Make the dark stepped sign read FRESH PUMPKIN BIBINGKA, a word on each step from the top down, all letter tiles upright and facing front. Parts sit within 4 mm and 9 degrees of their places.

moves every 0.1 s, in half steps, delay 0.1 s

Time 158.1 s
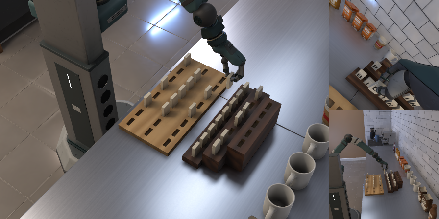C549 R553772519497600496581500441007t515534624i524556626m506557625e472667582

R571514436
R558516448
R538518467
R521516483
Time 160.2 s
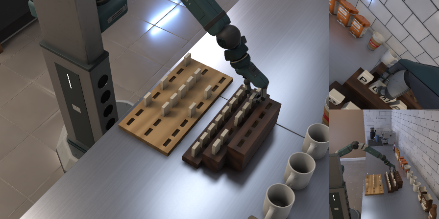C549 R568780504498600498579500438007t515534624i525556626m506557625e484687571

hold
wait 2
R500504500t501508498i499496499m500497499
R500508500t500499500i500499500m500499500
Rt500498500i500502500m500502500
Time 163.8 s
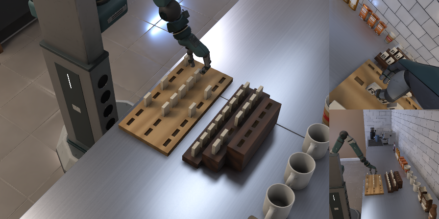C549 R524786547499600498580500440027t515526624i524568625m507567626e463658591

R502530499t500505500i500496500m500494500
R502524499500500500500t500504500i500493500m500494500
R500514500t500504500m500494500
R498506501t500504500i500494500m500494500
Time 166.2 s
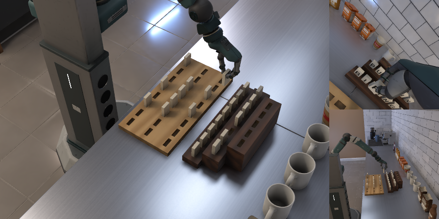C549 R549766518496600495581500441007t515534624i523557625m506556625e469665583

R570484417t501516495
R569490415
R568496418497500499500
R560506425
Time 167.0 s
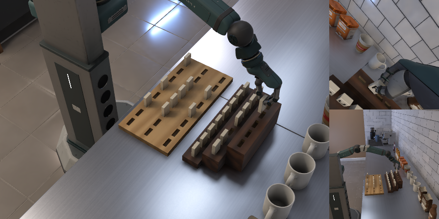C549 R574766488495600493581500441007t515534624i523557625m506556625e486699565

R502510499
hold
R500502500
hold
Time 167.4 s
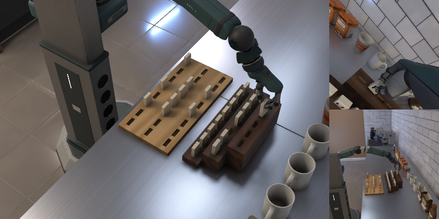C549 R574768487496600493581499441007t515534624i523557625m506556625e487701564

hold
hold
Rt500516494m500491495
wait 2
R503502501499492507500
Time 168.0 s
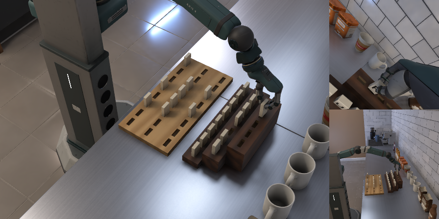C549 R574768487496600492581499441007t515534624i523557625m506556625e487701564

R504504500497484514500
R504508500
R500510500
R498510501
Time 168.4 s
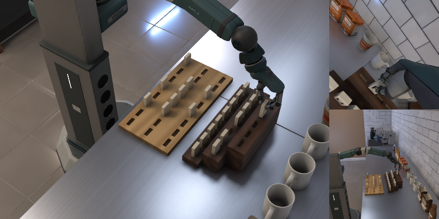C549 R575769487490599491585503447007t515534624i523557625m506556625e488705563

R500510500500500500500
hold
R500504500
hold
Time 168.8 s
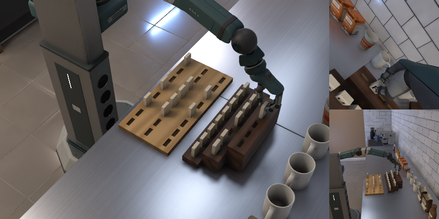C549 R575772487490599491585504447007t515534624i523557625m506556625e488706563

hold
hold
R500502500t500512497i500495499m499493497
R500504500t500504499i500498500m500497499
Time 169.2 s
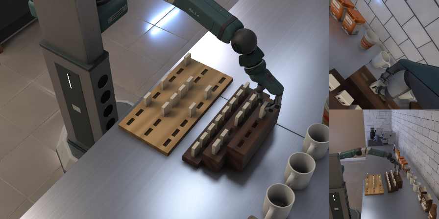C549 R575772487490599491585503447007t515534624i523557625m506556625e488706563

R500504500t500499500i500501500m500501500
Rt500497500i500503500m500503500
Rt500496500i500505500m500505500
Rt500492500i500510500m500512500
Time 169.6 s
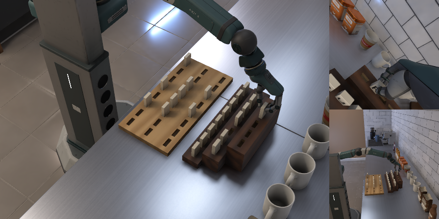C549 R575772487490599491585503447011t515532625i524558626m506557625e489706563

Rt500495500i500508500m500509500
R500496500
R500486500i500501500m500501500
R499470503
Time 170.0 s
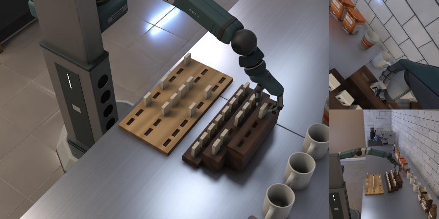C549 R575772487490599491585503447027t515526625i524567626m506568625e488706563

R494454507
R485452515
R467464529500502500500
R451482544501502497500
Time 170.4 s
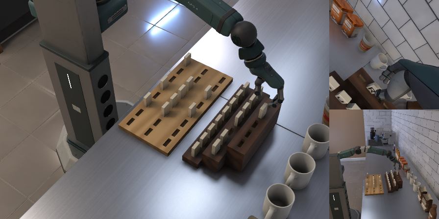C549 R573764488490599491585503447027t515526625i524567626m506568625e487700565

R436502559501504497500
R426520567501504497500
R425534570502504499500
R426542567504504498500
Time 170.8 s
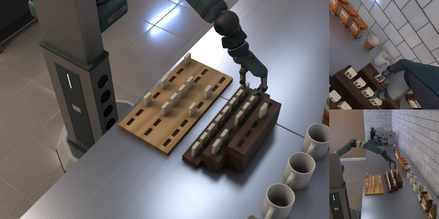C549 R561764500493599491583501445027t515526625i524567626m506568625e478679573

R430546566
R431550563502504499500
R433552563502504499500
R436552559502504499500
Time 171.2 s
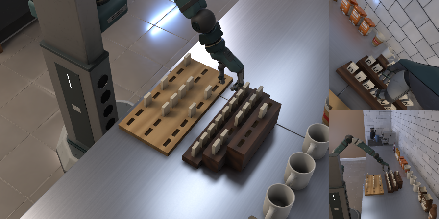C549 R544774515495600492582500442027t515526625i524567626m506568625e469667580

R445550551502502499500
R460542538502502499500
R475532523
R489520509
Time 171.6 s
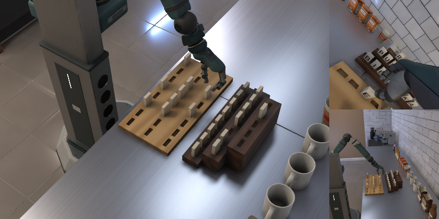C549 R534784525496600493581499441027t515526625i524567626m506568625e468665582

hold
R500502500
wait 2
R500500500
hold
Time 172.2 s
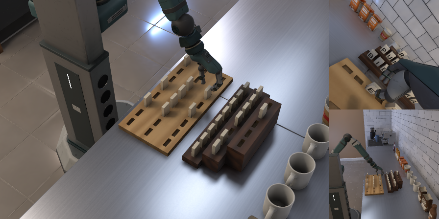C549 R533786525495600493581500441027t515526625i524567626m506568625e468665581

hold
R500514500t500506500i500494500m500495500
R500528500
R500532500t500506500i500493500m500495500
R500524500t500505500i500493500m500495500
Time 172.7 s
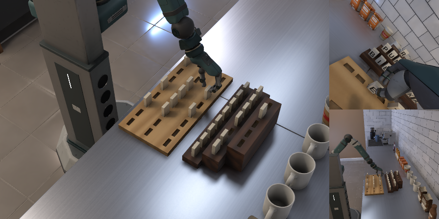C549 R533790525495600493581500441016t515531625i524561626m506563625e470668580

R498514501t500505500i500493500m500495500
Rt500505500i500493500m500494500
Rt500500499i500498499m500494500
Rt500504498i499495498m500499499
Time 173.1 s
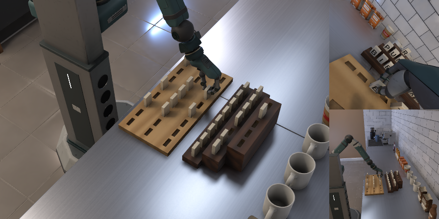C549 R533792525495600493581500441009t515533625i525557627m506557626e471669579

Rt501512497i498493498m500497498
Rt502518495i498491497m500496497
Rt502519494i498490497m499494497
Ri498490496m499493497
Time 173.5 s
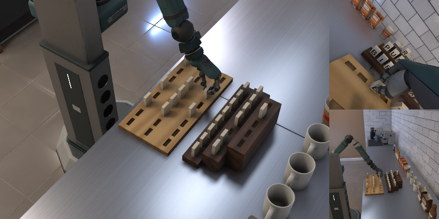C549 R533792525495600493581500441007t515535625i524556626m507557625e471669579

R500498500t502517494
R500490500
R501476497
R505456491
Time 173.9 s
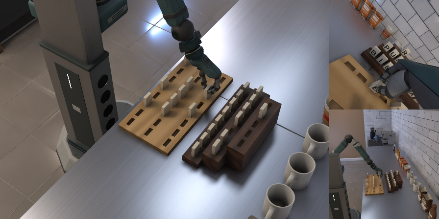C549 R533791525495600493581500441007t515535625i525556626m506557625e471668579

R511438485
R523432467498500501500
R537432448
R549440434499500503500
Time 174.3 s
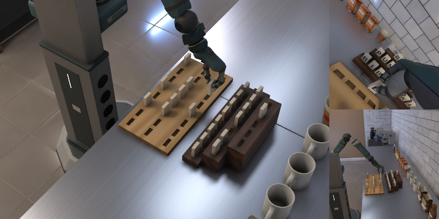C549 R536778520495600492580499441007t515535624i525556626m506558626e467665582

R553448428
R553458424498500501500
R554464421496500500500
R558470420
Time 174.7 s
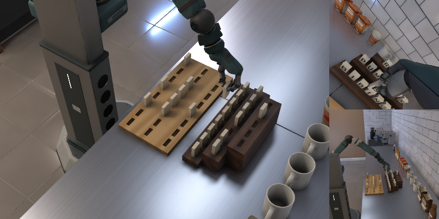C549 R548768505494599492580500441007t515535624i525556626m506558626e470669578

R560476419
R559484417498500501500
R558492420496500500500
R551502429
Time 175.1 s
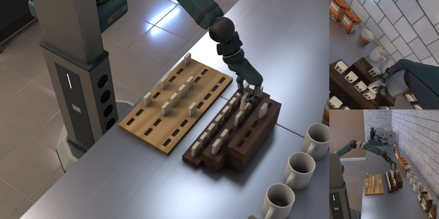C549 R561763486492599491581500441007t515535624i525556626m506558626e480688566

R540512445
R523520467497500499500
R511520485
R504514494
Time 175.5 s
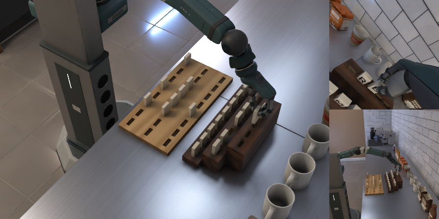C549 R567767478493599490581500441007t515535624i525556626m506558626e484702561

R501510497
R500504500
hold
hold
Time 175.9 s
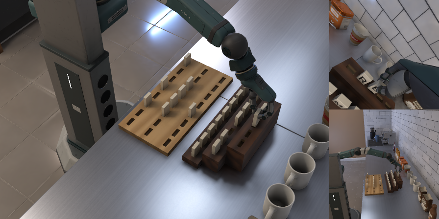C549 R567768478493599489581499441007t515535624i525556626m506558626e484703560

hold
hold
R500500500
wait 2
R498502496504506498500
R498504494507512497500
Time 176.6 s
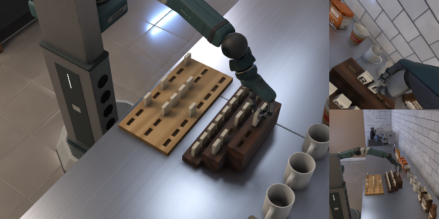C549 R567769478493599490580499440007t515535624i525556626m506558626e484704560

R498508494507510497500
R499510498
R500510500
R500510500
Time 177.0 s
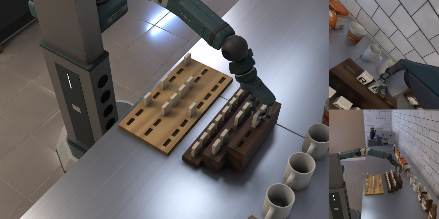C549 R567770477494600494577500436007t515535624i525556626m506558626e485706559

hold
R500502500
Rt503516495i497489496m500492496
hold
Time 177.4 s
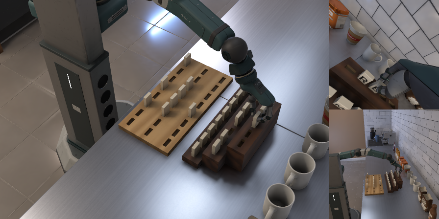C549 R567771477494600494577500436007t515535624i525556626m506558626e485707559

hold
R500504500t502509497i499495498m499496498
R500508500t500501500i501500500m499500500
Rt500498500i500502500m500503500
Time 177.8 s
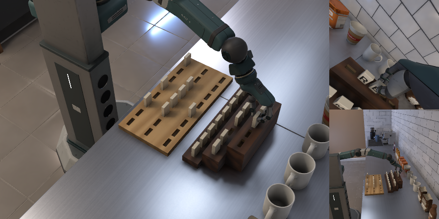C549 R567772477494600494577500436009t515534625i524557626m506558625e485707559

Rt500496500i500504500m500504500
Rt500491499i499513499m500510500
Ri499511499m500508500
Rt500496500i500507499m500505500
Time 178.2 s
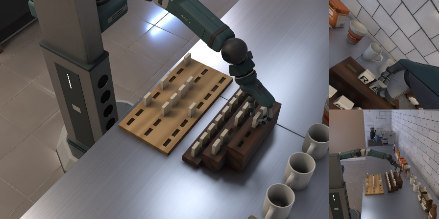C549 R567772477494600494577500436022t515528624i524564626m506565625e485707559

R498494501i500501500
R498484501
R497468503i500499500
R493454509
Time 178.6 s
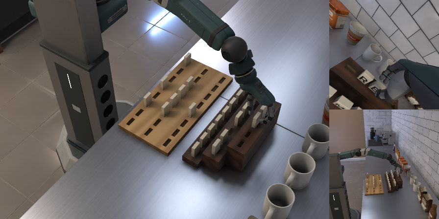C549 R567770477494600494577500436027t515526625i524568626m506567625e485706559

R481452523
R463464546500498500500
R445482566
R432500582500498500500
